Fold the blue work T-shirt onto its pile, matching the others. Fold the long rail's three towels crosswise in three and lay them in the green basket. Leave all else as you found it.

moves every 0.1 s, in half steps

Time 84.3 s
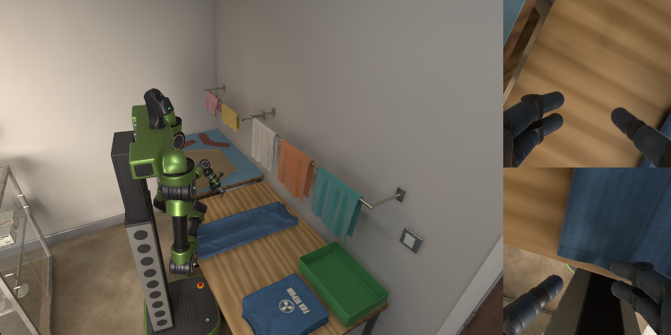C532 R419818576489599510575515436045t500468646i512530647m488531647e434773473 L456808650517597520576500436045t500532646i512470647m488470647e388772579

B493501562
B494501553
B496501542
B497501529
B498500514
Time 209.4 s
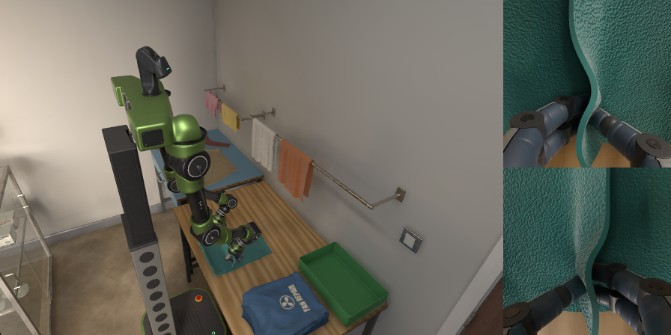C532 R487829525481598507586514548000t500493642i512507644m488508644e461729480 L462829570496598479413486452000t500506645i512497646m488495647e410729572

R504500504t500512494i500491496m500490496 L506500503501500499500t500502498i500494499m500496498
R506500503t500499501i500502501m500501501 L506500503t500503500i500495500m500496499
R506500503501500499500t500490503i500509502m500508502 L503500503503500497500t500513501i500485501m500487500
R504498502t500488504i500511503m500510503 L504498502t500509501i500491501m500493500
R504498502502500496500t500486503i500513502m500512502 L504498502t500512500i500487500m500488500
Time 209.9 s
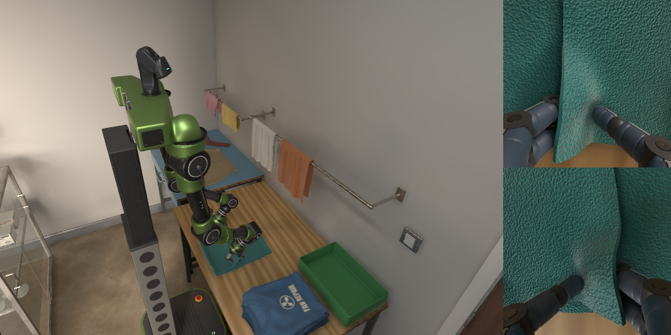C532 R488829526482598508587512548010t500486644i512513646m488513646e462729481 L464829571497598481413488452012t500515645i512486646m488486646e411729572

R506498503t500493501i500507501m500507501 L506498503500500497500t500504500i500496500m500496500
R506500503t500495500i500505500m500505500 L506500503t500506500i500495500m500494500
R506500503501500499500t500497500i500503500m500503500 L506500503t500504500i500496500m500496500
R506500503501500499500t500496500i500504500m500504500 L506500503501500499500t500505500i500495500m500495500
R506498503i500504500m500504500 L506498503503500497500t500504500m500496500
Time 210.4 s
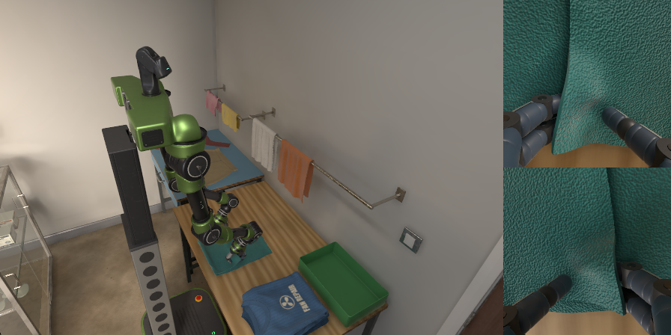C532 R490829527483598508587511549028t500477645i512522647m488522647e462729481 L465829572498598481413489452028t500523645i512478646m488478646e412729572

R506498503502500496500t500496500i500504500m500504500 L506498503t500504500i500496500m500496500
R506498503i500504500m500504500 L504498504t500504500i500496500m500496500
R503498503t500496500i500504500m500504500 L504500504500500497500t500504500i500495500m500495500
R506498503501500499500t500497500m500504500 L506500503t500504500i500496500
R506498503501500499500t500495500i500504500m500505500 L506498503503500497500t500504500i500496500m500496500
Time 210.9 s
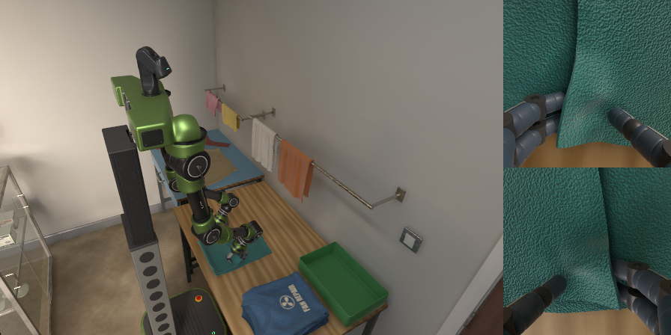C532 R491829527485598509587509549038t500472646i512527647m488527647e462728481 L466829573500598482413491452039t500529645i512472646m488472646e412728572

R506498503 L506498503t500504500i500496500m500496500
R506498503503500497500t500495500i500505500m500504500 L506498503503500497500t500504500i500496500m500496500
R506498503m500503500 L506498503
Lm500498500
hold
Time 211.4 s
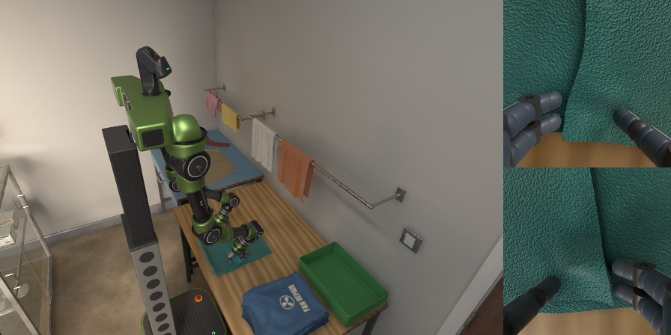C532 R493829528486598511587507549049t500466645i512532647m488532647e462728481 L468829574501599483413493452048t500534645i512468646m488468646e412728572

hold
hold
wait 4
R508496500496500496500 L504494504503500500500
R520492504493500493500 L514490509507500502500
R538484512492500491500 L527482518511500501500
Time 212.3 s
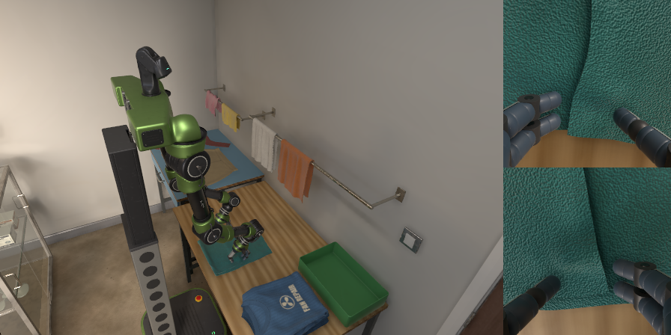C532 R495828529489599508587506549050t500466645i512533647m488533647e463728482 L469828575501599485413494452049t500534645i512468646m488467646e413728572

R549476518492500491500 L540474526511500501500
R555466525495500491500 L551464532510500499500
R559458530499500493500 L558456534507500496500
R559452533502502493500 L561452534
R562452536 L561452534503500494500
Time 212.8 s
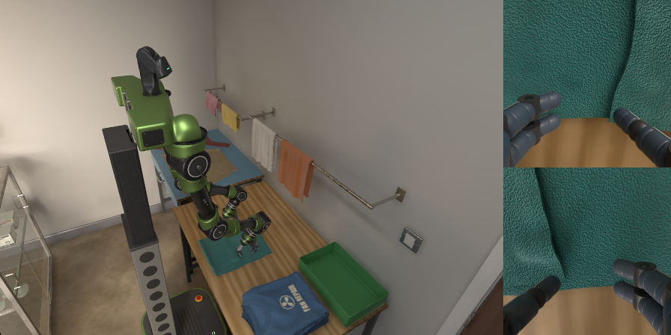C532 R507820534494600506588502548050t500466645i512533647m488533647e468727486 L481820582502600491413498451049t500534645i512468646m488467646e419727574

R562458536502500496500 L563458537
R568464539502500496500 L566464540503500497500
R569472540 L570472542
R570478542501500499500 L572478540501500499500
R569484540 L569484537
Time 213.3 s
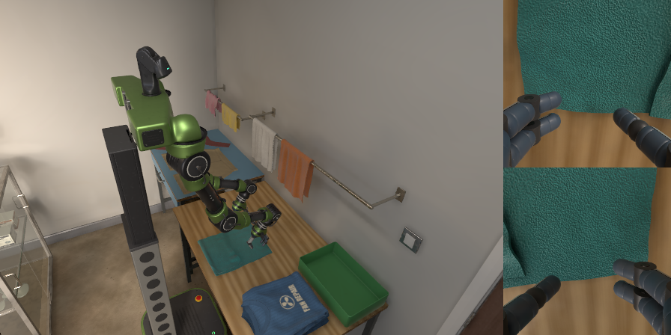C532 R522814543496600507588500548050t500466645i512533647m488533647e479723495 L496814590504600492413500451049t500534645i512468646m488467646e432723579

R563488537 L562488536
R554490529 L552490531
R541492522 L541494525
R525494513 L525496515
hold
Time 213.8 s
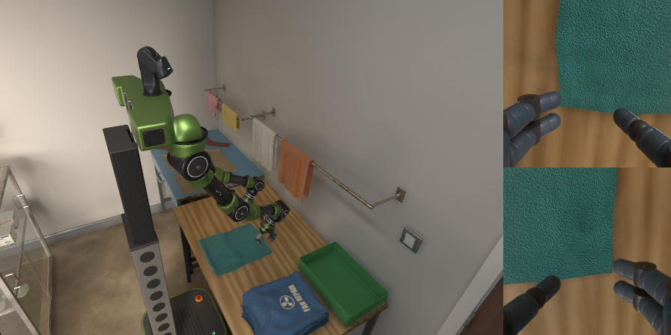C532 R532813548496600507588500548050t500466645i512533647m488533647e491715504 L506813595504600492413500451049t500534645i512468646m488467646e446716584

hold
hold
hold
hold
R497500500
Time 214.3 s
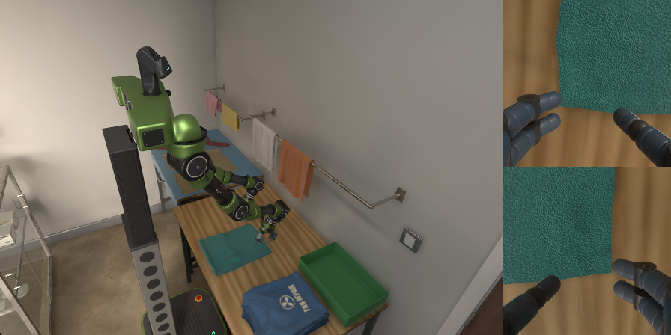C532 R532813548496600507588500548050t500466645i512533647m488533647e491715504 L506813596504600492413500451049t500534645i512468646m488467646e447715584

R497508500e505506506 L499508499e504506502
R497524500e504522504 L499524499e504524502
R499542499e507538505 L497542497e507538502
R499558499e511542509 L499556499e511544503
R499562499e512544510 L499562499e513546505
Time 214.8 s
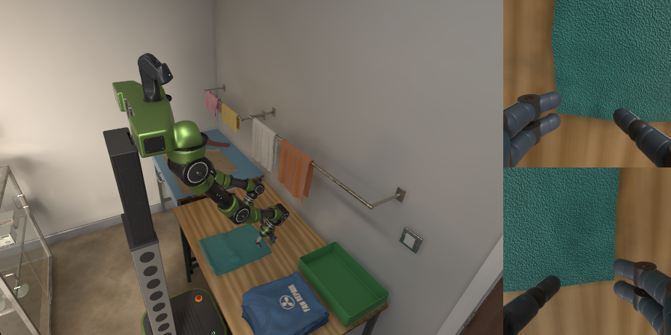C532 R532821548496600507588500548050t500466645i512533647m488533647e492720505 L506820595504600492413500451049t500534645i512468646m488467646e447721585

R499560499e510546508 L499560499e510548505
R500550500e503552503 L497552500e504552502
R499536499e496556496 L497538500e493556498
hold
hold
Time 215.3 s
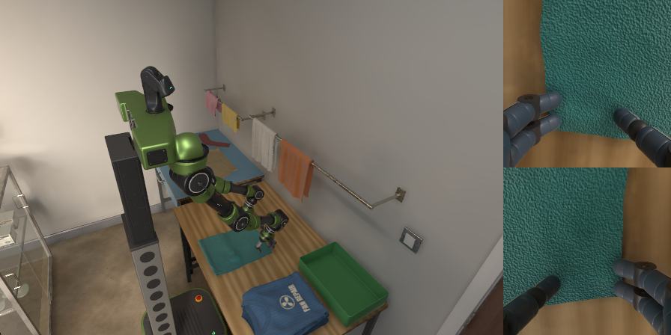C532 R532829548496600507588500548050t500466645i512533647m488533647e492731504 L506829596504600492413500451049t500534645i512468646m488467646e447732584

R496500498
hold
hold
L499498499
hold
R494500497 L497500497
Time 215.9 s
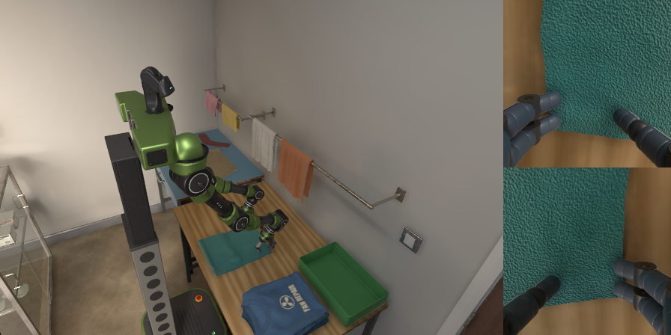C532 R532830548496600507588500548050t500466645i512533647m488533647e491731504 L506829596504600492413500451049t500534645i512468646m488467646e447732584

R492502494
R490504495 L499502499
R493504495 L499502499
R496504498 L499504499
R499504499
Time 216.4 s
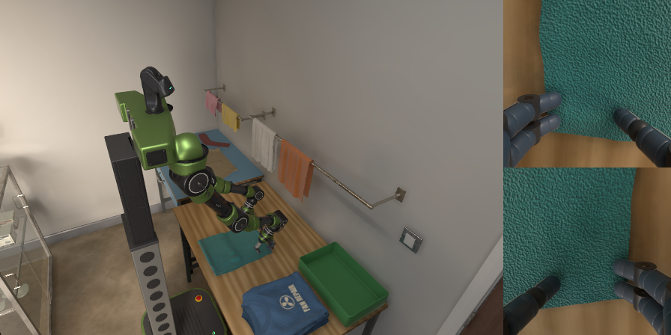C532 R531831548496600507588500548050t500466645i512533647m488533647e491732504 L506830595504600492413500451049t500534645i512468646m488467646e447732585

R500504500 L497504500
R497506500
R497506500 L496504498
R496506498t500502500i500498500m500498500 L497504497t500498500i500501500m500501500
Rt500506499i500495499m500496500 L497504497t500494499i500504500m500504500
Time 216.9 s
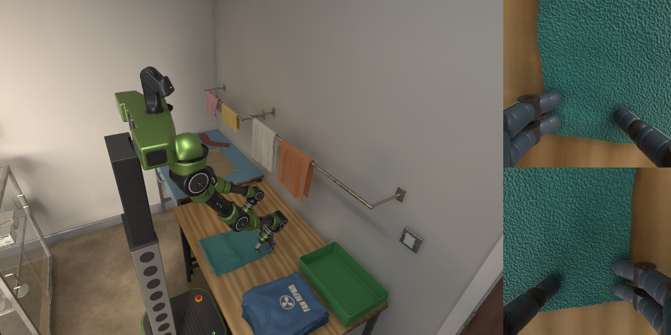C532 R531831548497600508588499548049t500466645i512532647m488532646e492731505 L506831595504600492413500451049t500534645i512468646m488467646e448731585

R493504495t500514497i500489498m500490499 L496504496t500486497i500511498m500511498
R490502495t500525492i500480495m500480496 L493504495t500475492i500520495m500520495
R488502492t500533486i500473491m500472491 L490502495t500468486i500527491m500528491
R488502492t500526488i500477492m500476492 L490500495t500474489i500522493m500523493
R489500494t500513495i500487496m500486496 L490500495t500488496i500513497m500513497
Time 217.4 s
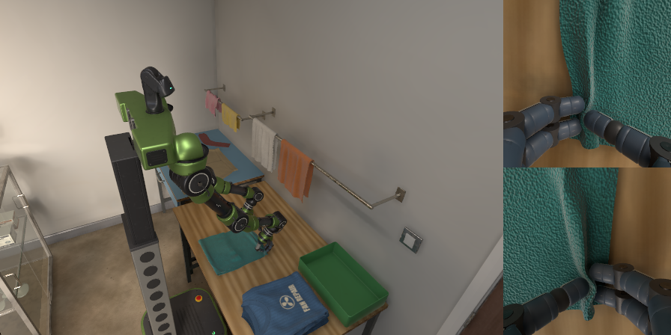C532 R530832547496600507588500548000t500494636i512510641m488511641e490732504 L505832595504600492413500451000t500505636i512490641m488490641e447732584

R492500497t500504500i500495499m500494499 L490500495t500497501i500505500m500505500
R492502497t500496505i500502503m500501503 L490502495t500506505i500498503m500498503
R492504494t500487507i500509504m500508504 L492502494t500514507i500491504m500491504
R492506494t500486507i500508504m500507504 L492504494t500514507i500492504m500492504
R489506494m500507503 L490504495t500513506i500492503m500492504
